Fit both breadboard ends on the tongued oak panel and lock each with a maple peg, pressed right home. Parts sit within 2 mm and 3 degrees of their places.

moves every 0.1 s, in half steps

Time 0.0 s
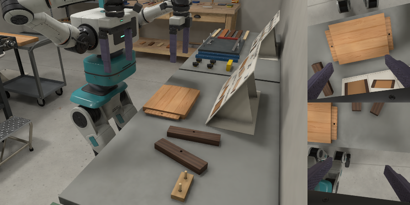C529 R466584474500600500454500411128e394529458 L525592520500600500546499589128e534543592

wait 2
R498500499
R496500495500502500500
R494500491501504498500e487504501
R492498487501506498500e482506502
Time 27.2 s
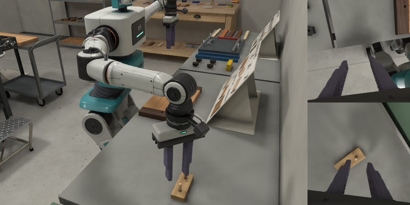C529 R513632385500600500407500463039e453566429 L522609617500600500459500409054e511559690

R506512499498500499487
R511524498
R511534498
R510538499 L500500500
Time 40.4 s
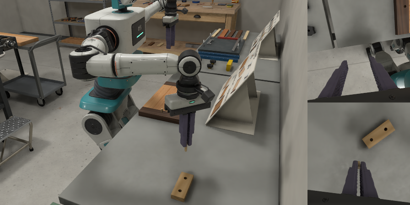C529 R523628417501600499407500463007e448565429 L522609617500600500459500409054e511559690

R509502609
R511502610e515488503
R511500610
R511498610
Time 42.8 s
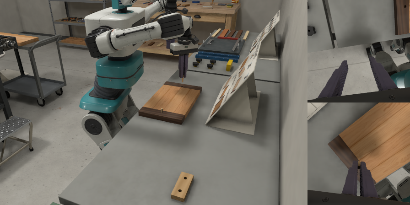C529 R534631557500600500407499464007e514551485 L522609618500600500459500409054e511559690

R503526521e509516518
R502516508e502504504
Re500500500
hold
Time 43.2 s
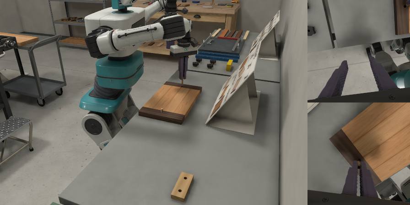C529 R534634560500600500407500464007e515553488 L522609617500600500459500409054e511559690

hold
hold
R498502499
R498504499
R500508500
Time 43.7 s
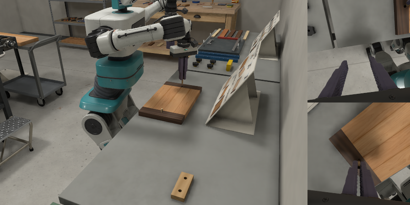C529 R534635560500600500407500463007e515553488 L522609617500600500459500409054e511559690

R500510500
R499510502
R497510501
R498510499
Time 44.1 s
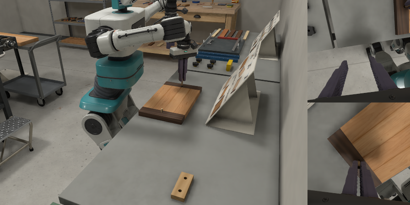C529 R534637560500600500407500463007e516554488 L522609617500600500459500409054e511559690

R501510498
R501512498
R500512500
R500510500
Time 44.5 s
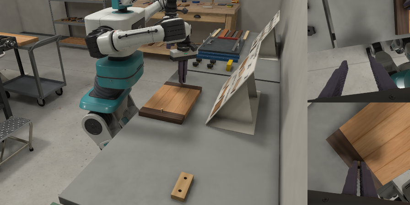C529 R534640560500600500407500463007e516556488 L522609617500600500459500409054e511559690

R500510500
R500510500
R499510502
R499512502
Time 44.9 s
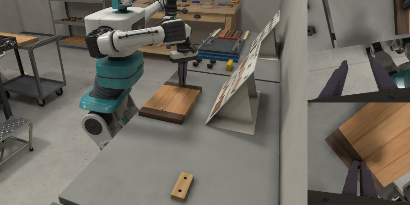C529 R534642560500600500407500464007e516557488 L522609617500600500459500409054e511559690

R500512500
R500510500
R500510500
R499510502
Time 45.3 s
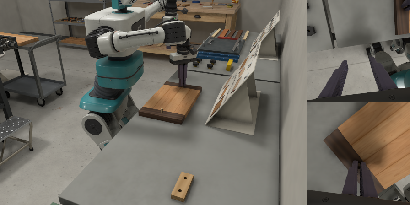C529 R534644560500600500407500464007e517558488 L522609617500600500459500409054e511559690

R499510502
R499512502
R499514502
R500500500
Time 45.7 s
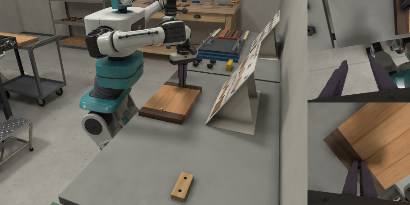C529 R534644560500600500407500464007e517558489 L522609617500600500459500409054e511559690

R500500500
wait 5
R499500502500500500523
hold
hold
